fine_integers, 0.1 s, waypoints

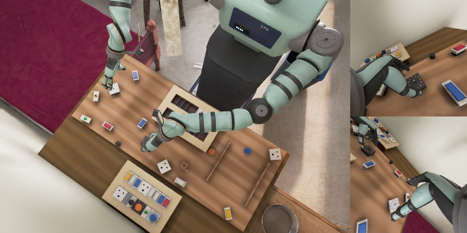R 508 -351 173, 0 0 -100, 100 0 0, 81, tips 13 -10 103, 18 89 104, 3 90 105. L 643 -123 69, 2 -40 -92, -100 -5 0, 38, tips 13 -5 105, 13 -73 105, 5 -37 62. Base. Camera 708 57 1107, -20 -13 -97, -55 83 0
50814,-35139,17315,22209,22219,19,8060,1260,-1037,10329,1784,8903,10426,338,8965,10527,64324,-12329,6935,20472,-19480,4327,3777,1268,-456,10465,1310,-7334,10522,494,-3651,6218,0,0,0

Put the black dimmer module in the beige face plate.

50758,-35130,17319,22220,22233,0,8060,1258,-1031,10331,1784,8896,10429,337,8960,10529,64353,-12305,5730,20479,-19485,4334,3749,1294,-522,10430,1327,-7269,10552,493,-3607,6149,-1,9,1
